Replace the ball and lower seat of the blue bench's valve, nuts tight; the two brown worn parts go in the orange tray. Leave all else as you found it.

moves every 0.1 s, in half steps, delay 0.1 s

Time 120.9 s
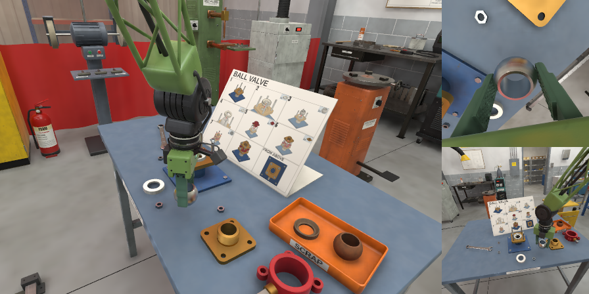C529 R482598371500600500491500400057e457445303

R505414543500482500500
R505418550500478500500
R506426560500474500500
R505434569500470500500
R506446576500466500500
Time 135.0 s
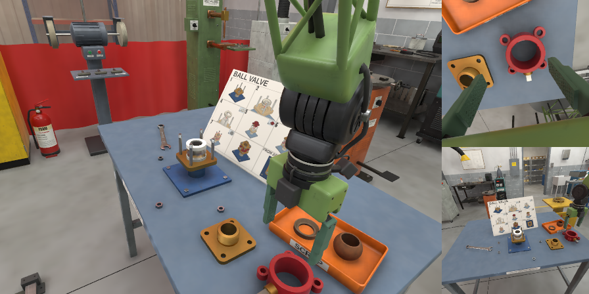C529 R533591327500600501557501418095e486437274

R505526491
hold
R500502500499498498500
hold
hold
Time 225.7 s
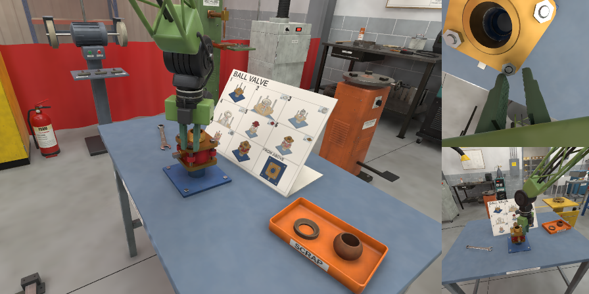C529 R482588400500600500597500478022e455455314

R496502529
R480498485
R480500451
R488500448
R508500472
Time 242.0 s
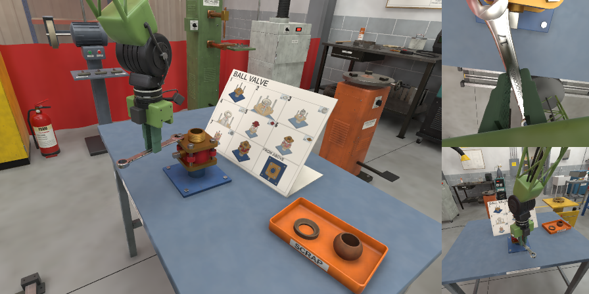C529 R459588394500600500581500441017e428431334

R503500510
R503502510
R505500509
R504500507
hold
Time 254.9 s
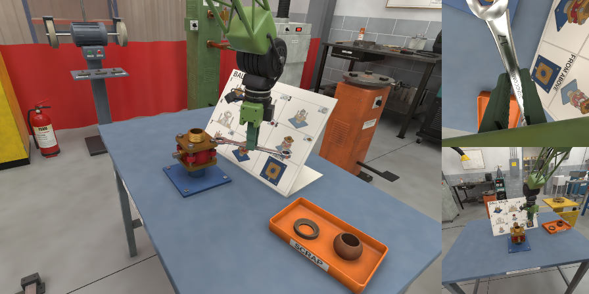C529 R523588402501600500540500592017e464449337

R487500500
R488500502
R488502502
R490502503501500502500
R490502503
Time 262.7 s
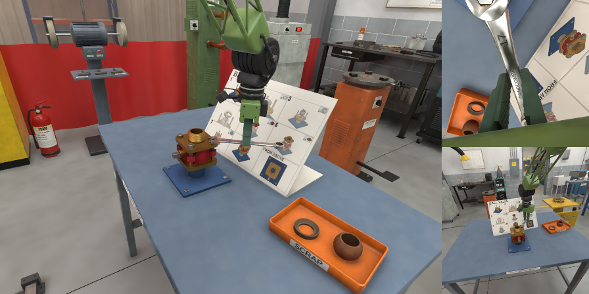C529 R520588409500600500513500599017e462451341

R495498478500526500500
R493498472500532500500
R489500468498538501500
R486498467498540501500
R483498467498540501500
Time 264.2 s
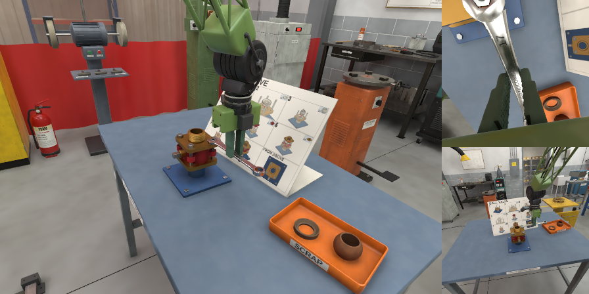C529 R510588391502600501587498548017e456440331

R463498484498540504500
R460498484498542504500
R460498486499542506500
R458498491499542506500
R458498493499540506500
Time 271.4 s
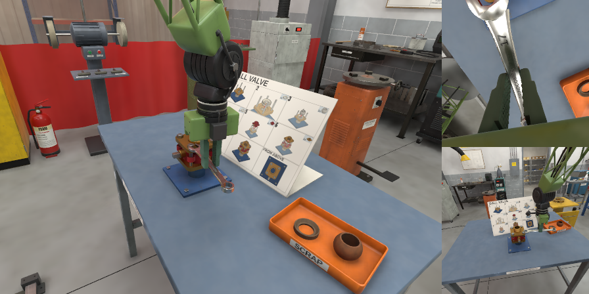C529 R496588378500600500590500543017e449433324

R492500506
R492500509
R490500513
R488502517
R501500502 B500500500
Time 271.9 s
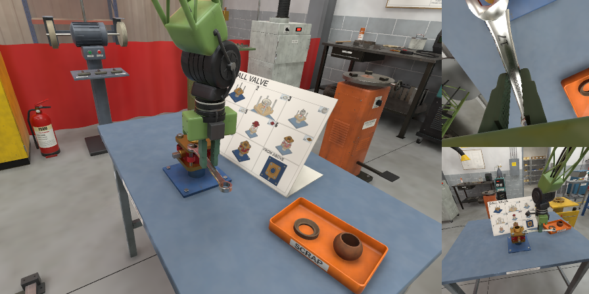C529 R495588378501600499591500542017e448433325

hold
hold
hold
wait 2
R500498500
R505498496
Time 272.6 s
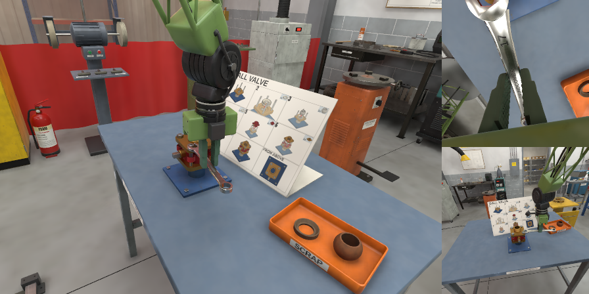C529 R495588378500600500591500543017e449433324

R506498492
R508498491
R505498493
hold
hold
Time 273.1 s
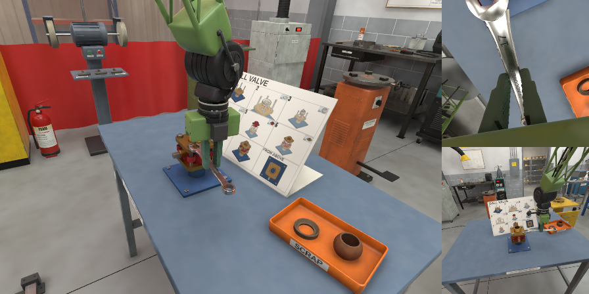C529 R496587376500600500591500542017e450433323

hold
R502484499
R500470500
R501460510
R501460526
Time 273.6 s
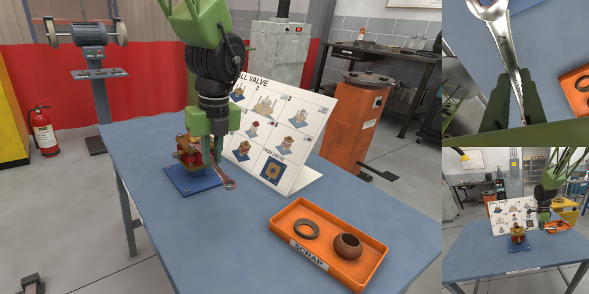C529 R497582377500600500591500542017e447431321

R502462553
R502470574
R504488586
R504502577
R502510556
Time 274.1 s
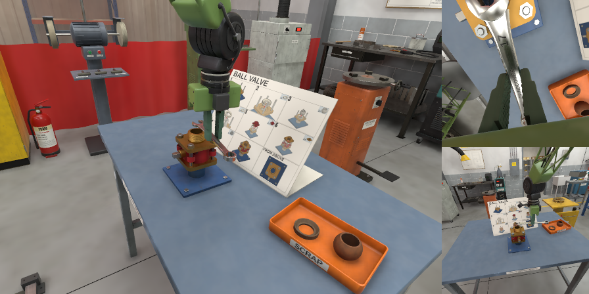C529 R497577395500600500591500542017e446434329

R502514530
R501510510
R500504503
hold
hold
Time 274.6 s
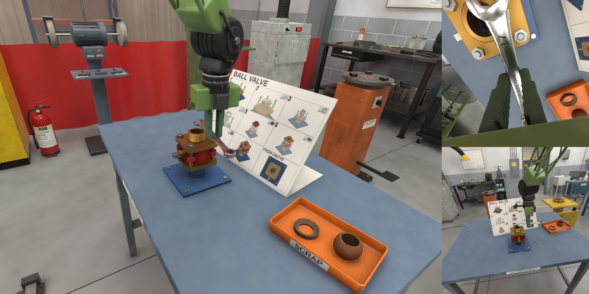C529 R497579399500600500591500542017e447436332

R499500483
R498498460
R497498434
R495502416
R495510410
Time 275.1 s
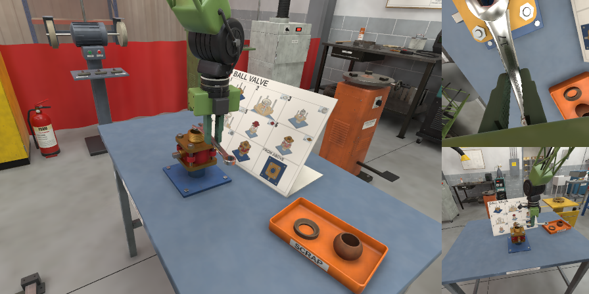C529 R497579386500600501591500542017e446432325

R496520417
R497536424
R496550430
R497562437
R496576446
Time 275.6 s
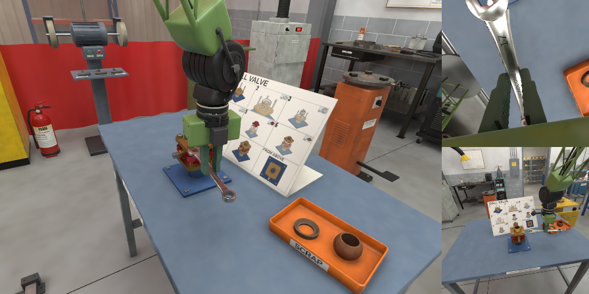C529 R496590366500600501591500542017e451431319

R497584456
R497586466
R499582477
R500576487
R499562496
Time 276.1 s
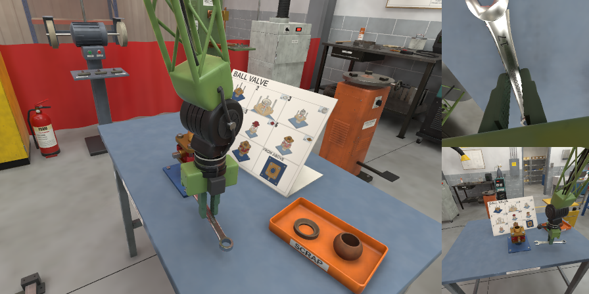C529 R496612358500600500591500542017e464442327

R500546500
R500530500
R500518500
R499508498
hold
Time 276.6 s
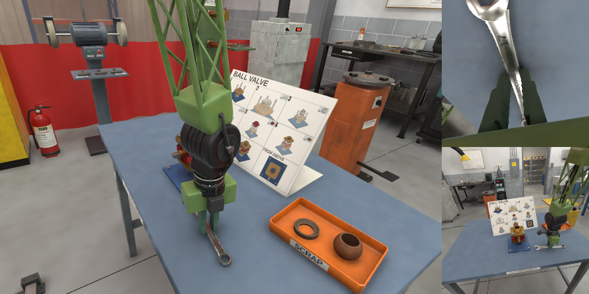C529 R496620358500600500591500543017e468448331

R500502500
hold
R500502500501500502511
hold
hold
hold
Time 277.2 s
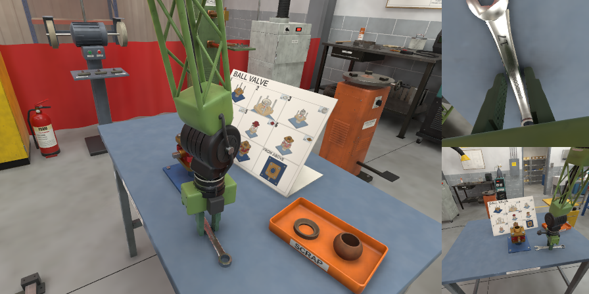C529 R496620358500600500590500543028e469448331

R500496500
R500480500
R498458501500500500495
R498430507500502500500
R497408513500506500500
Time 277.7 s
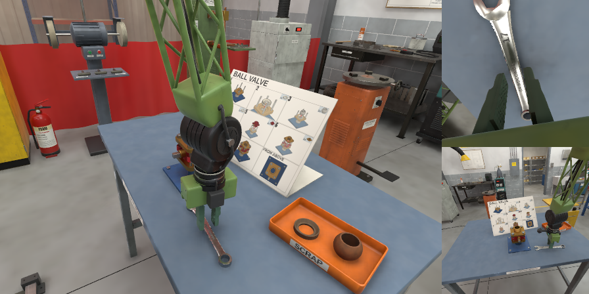C529 R496612359500600500591500542023e464442327

R494398524500510500500
R490400535500514500500
R487408550500522500500
R480416561500528500500
R478432570500530500500
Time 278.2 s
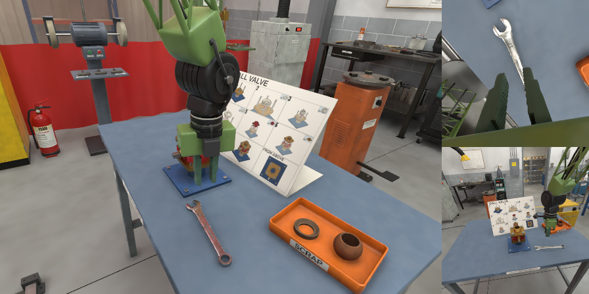C529 R492586369500600500597500526023e447429319

R479448575500532500500
R477464579500534500500
R475478583500536500500
R473492593500540500500
R474504594501540502500
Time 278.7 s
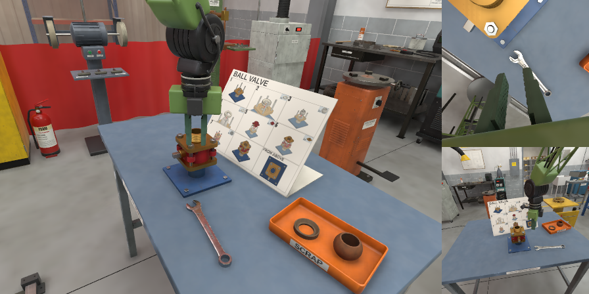C529 R485577391501600500600499493023e439430326

R479518572501530502500
R488530541500518500500
R494538518500510500500
R498542504
R502534499
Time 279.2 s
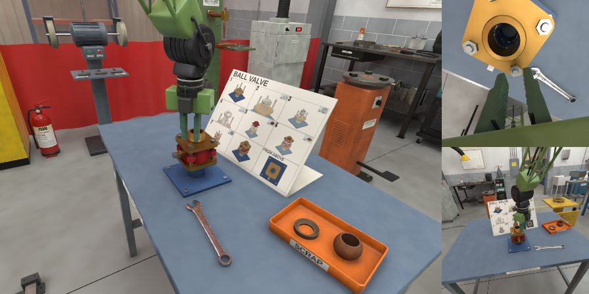C529 R482585401500600499597500477023e440436336

R500522500
R500510500
hold
hold
hold
R508500509500500500497
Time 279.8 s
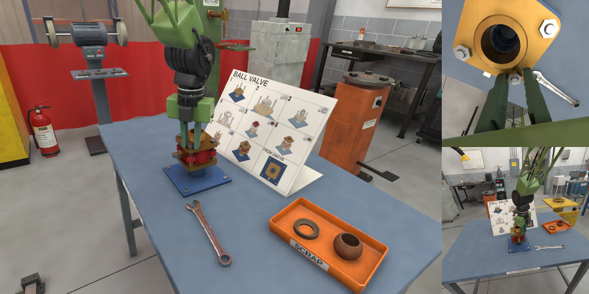C529 R482588401500600500597500477023e441438338

R513500518
R503500519
R491500508
R485500482
R485500460
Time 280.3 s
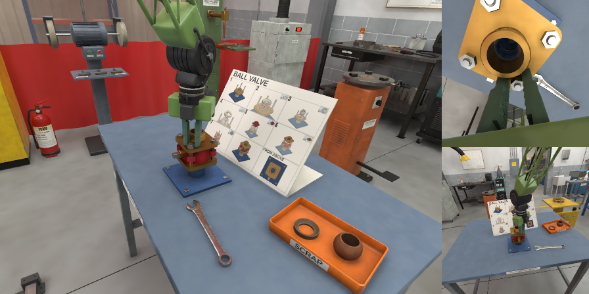C529 R482588404500600500597500477020e441439339

R495500463
R510500484
R520500517
R516500541
R505502537
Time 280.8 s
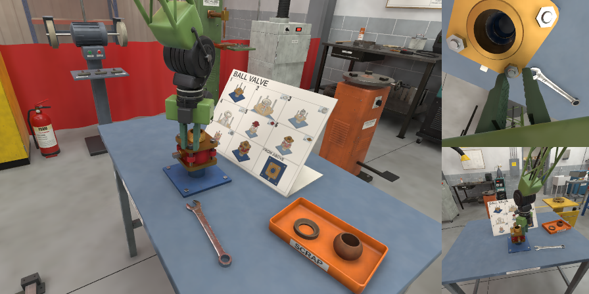C529 R482588401499600499597501477021e442438338

R494504518
R492502494503500497500
R499498480
R500498482
hold
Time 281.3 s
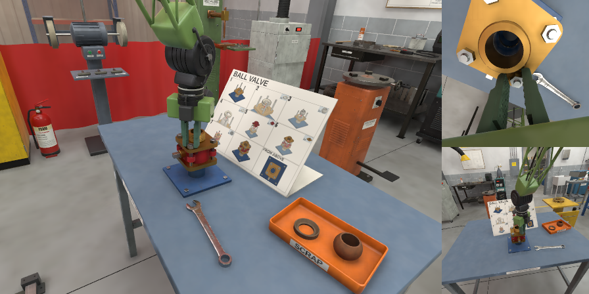C529 R482588402500600500597500477020e441438338

R500502500
hold
hold
hold
R500482500
R500466497500498500522
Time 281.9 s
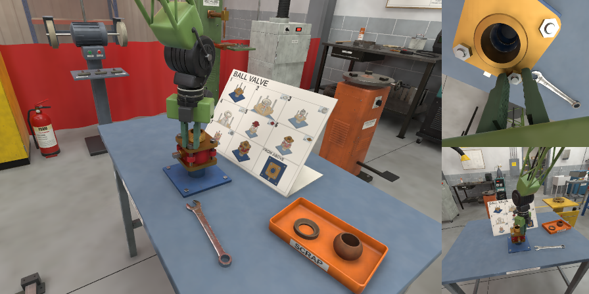C529 R482587401500600500597500477020e441437337

R504458486500494500500
R510464471500488500500
R518478441500474500500
R525492411500462500500
R531506396500456500500
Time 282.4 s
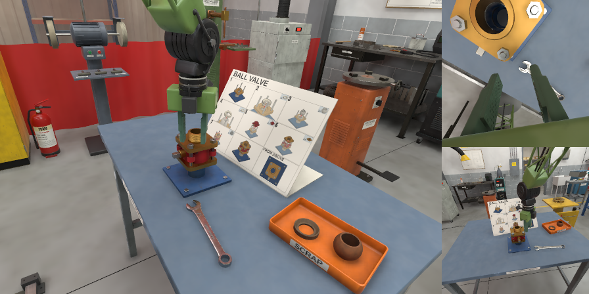C529 R486580389500600500600500495042e440431326

R529514398500454500500
R527528404499456498500
R525540411499462498500
R521552425498468501500
R518560438498474501500
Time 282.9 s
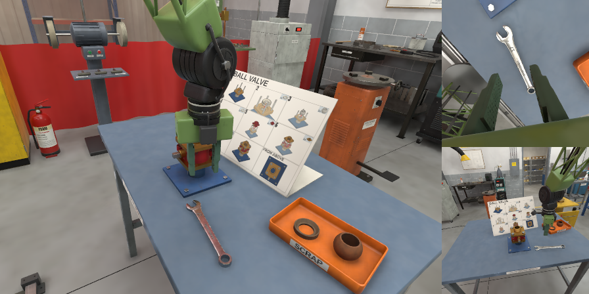C529 R493588365500600501595500532042e449430317

R513568456499480498500
R510572471499486498500
R504560486
R503542495
R499520498500500500500
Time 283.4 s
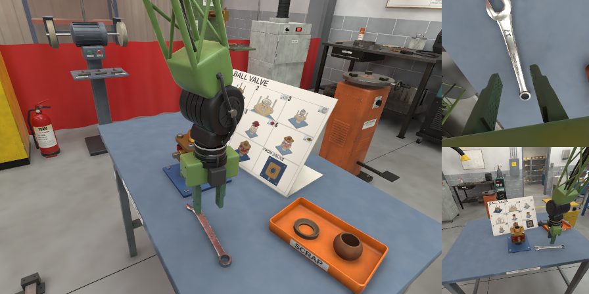C529 R496604358500600500591500542042e459437322

hold
hold
hold
R500506500500500500486
R500514500
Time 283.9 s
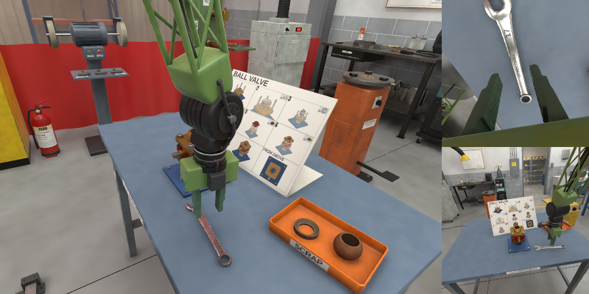C529 R496606358500600500591500542040e460438323

R500536500
R500552500
R501556502
R500546500
R500532500
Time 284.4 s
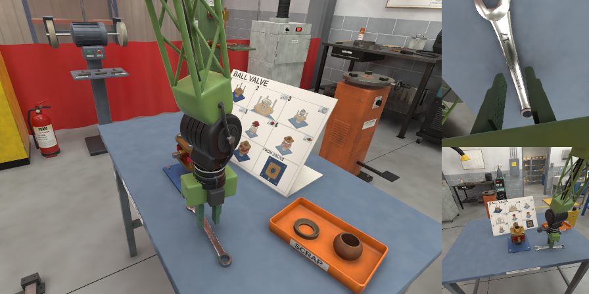C529 R496617358500600500591500542028e467446330

R500522500
R500510500
hold
hold
R500500500500500500472
hold
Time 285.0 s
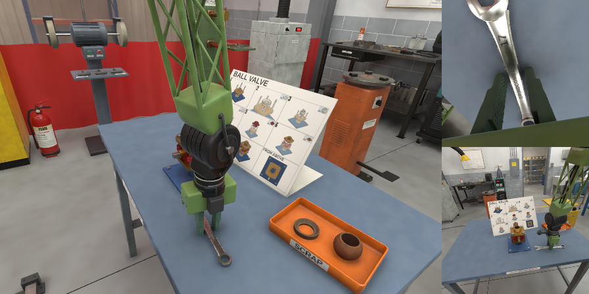C529 R496620358500600500591500542028e468448331

hold
hold
hold
hold
hold
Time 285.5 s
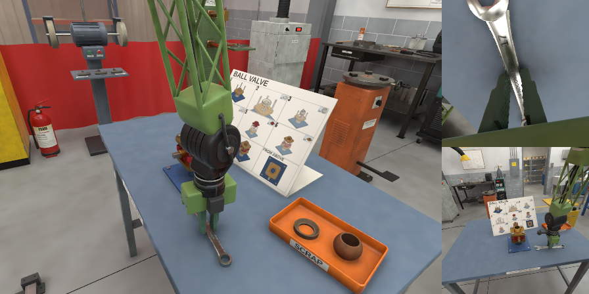C529 R496620358500600500591500543017e468448331

hold
R500484500
R500462500
R500432503500498500500
R502408509
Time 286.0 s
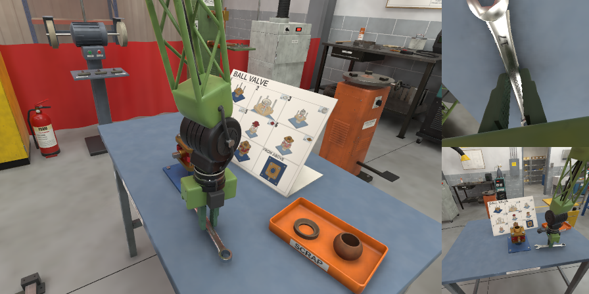C529 R496613358500600500590500543017e464443327

R503396516500498500500
R504398523500498500500
R505406535500496500500
R507412543500494500500
R510430552500494500500
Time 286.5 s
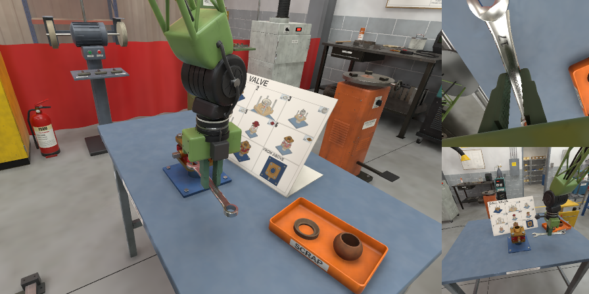C529 R497587366500600500589500546017e450430317

R511454556500494500500
R510482552500494500500
R507504543
R506522526500498500500
R502532509
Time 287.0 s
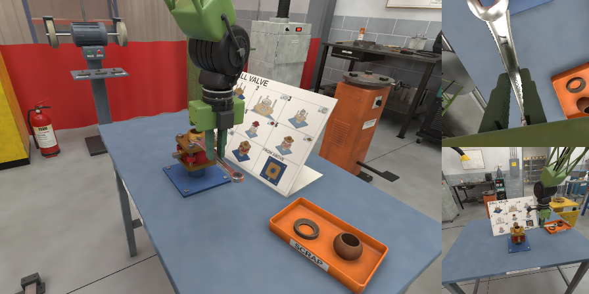C529 R499583378500600499587500549017e449432322

R500528500
R500518500
R500508500
R500504500
hold
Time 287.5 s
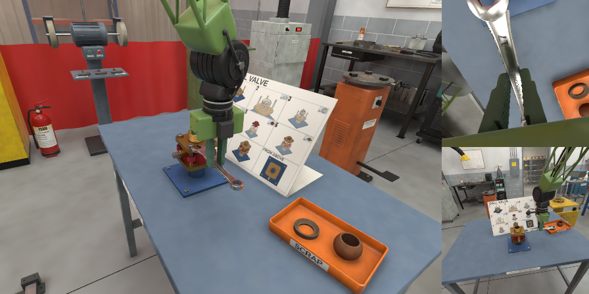C529 R499587378500600499587500550017e451434324

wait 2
R497500503
R495500507
R494500508
R494500505
R494500502
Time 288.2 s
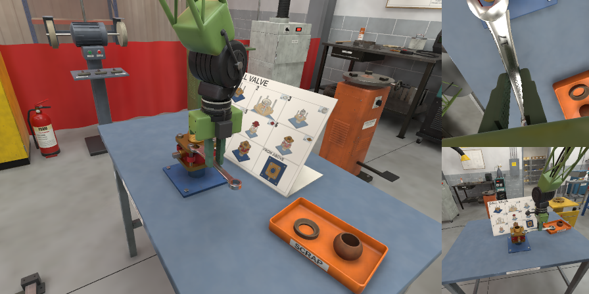C529 R498588379500600499587500550017e450434325

R493500504
R491500508
R489500512
R492500509
R494500508
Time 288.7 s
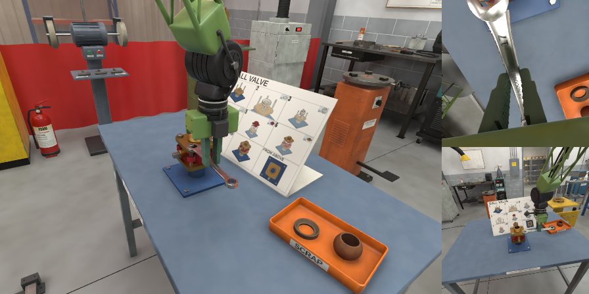C529 R496588380500600499587500550017e449434326

R494500508
R494500508
R495500504
hold
hold
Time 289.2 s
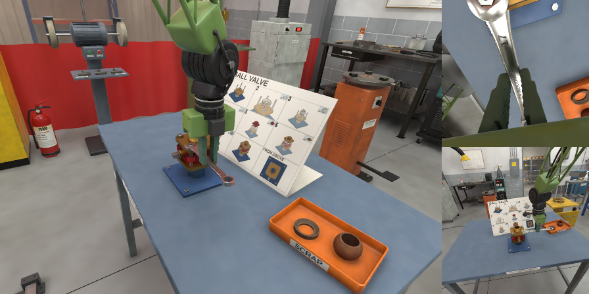C529 R494588382500600499587500550017e448434327

R493500498501508502500
R488500495501516502500
R481498493500526500500
R474498491500534500500
R470498489500538500500
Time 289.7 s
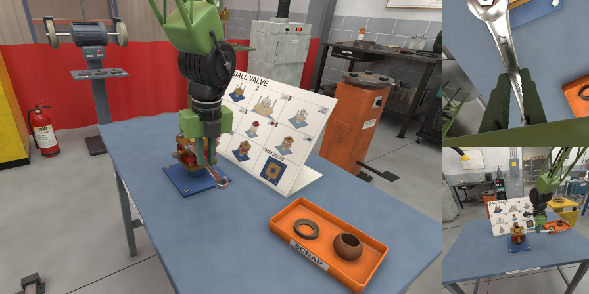C529 R492588380501600500593500537017e446433326

R468498493500538503500
R466498494500538503500
R466498497501540502500
R465498498501540502500
R464498501500540503500
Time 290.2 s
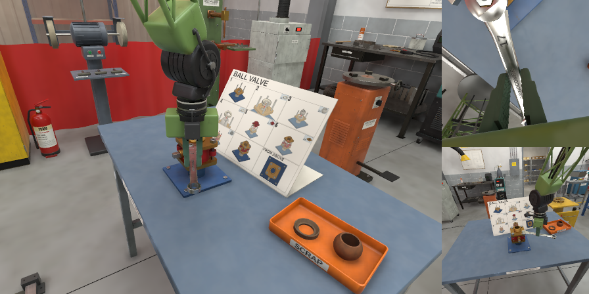C529 R484588378501600500600499503017e442431325

R464498504501540504500
R464498507503540503500
R465498508501540502500
R465498511501540502500
R466498513503540503500
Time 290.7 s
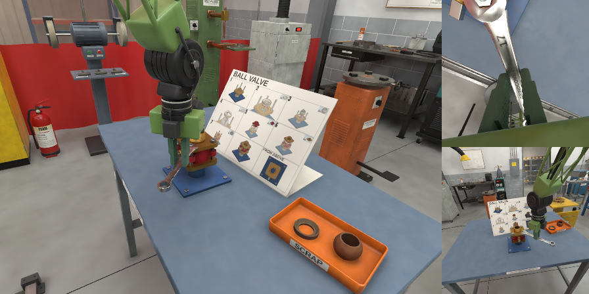C529 R476588379502600499595498469017e437429326

R464498517503542503500
R466498518503542503500
R467498523503542503500
R468498524503542503500
R471498527503542503500
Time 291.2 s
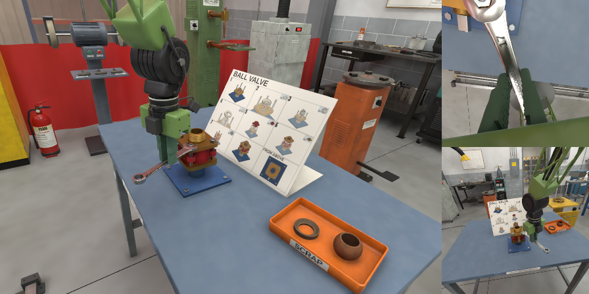C529 R469588382501600499579498438017e433429328

R472498529503542503500
R473498530504542502500
R476498533504542502500
R477498538504544502500
R478498539504544502500
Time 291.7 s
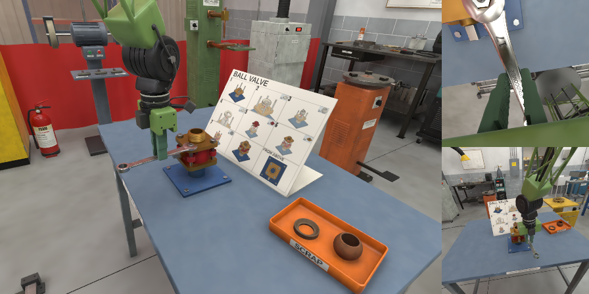C529 R463588387501600498553498415018e430430332

R482498541504544502500
R485498541504544502500
R487498544504544502500
R489498546506544501500
R493498548506544501500
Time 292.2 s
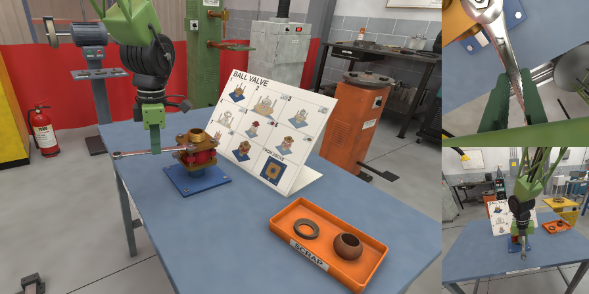C529 R460588394500600498524498403018e429431335

R496498548506544501500
R499498548506542501500
R500498544507536499500
R502498537507528499500
R503498529507518499500
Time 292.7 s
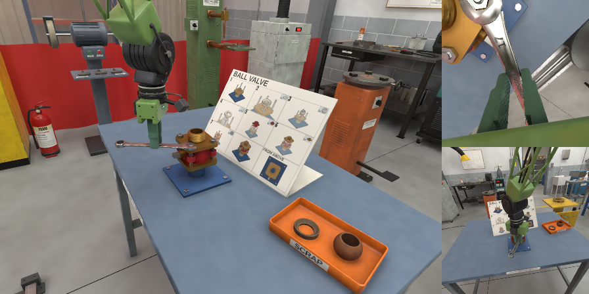C529 R459588401499600497490497401018e428434339

hold
hold
R503500529506516498500
R505500535506524498500
hold
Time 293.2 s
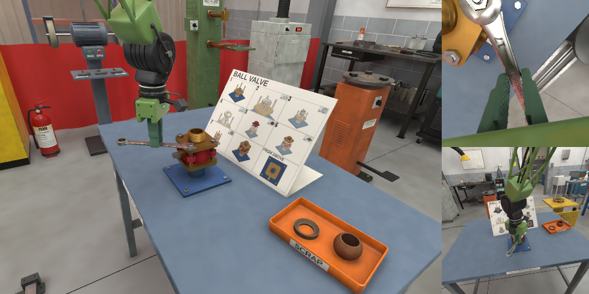C529 R459588403500600497483497402018e428435340

R505498525507510499500
hold
hold
R506498529507514499500
R507500533506520498500
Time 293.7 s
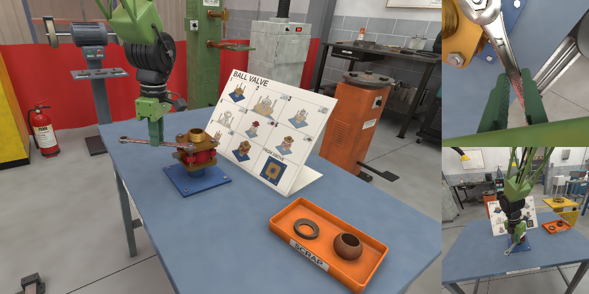C529 R459588404499600497477497403018e428435341

R507500530506518498500
hold
hold
R507498528509514498500
R510498534509522498500
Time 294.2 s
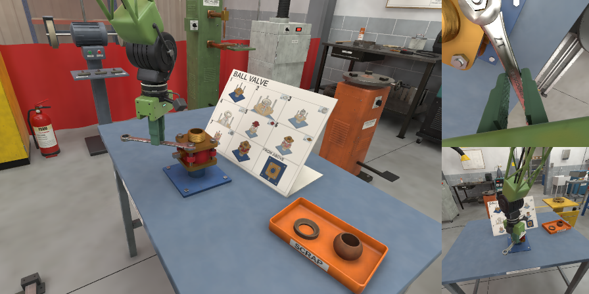C529 R459588405499600497471497404019e428435342

hold
hold
R508498525506508498500
hold
hold
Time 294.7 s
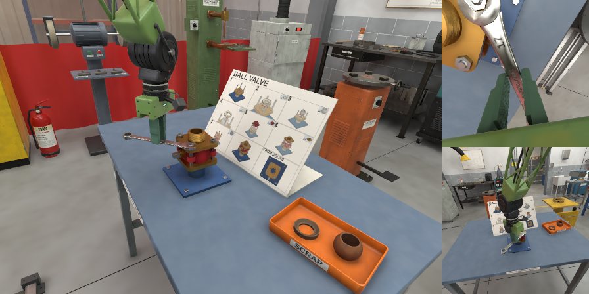C529 R459588406499600496466496406019e428436342

R509498526509512498500
R511498532509518498500
hold
hold
hold
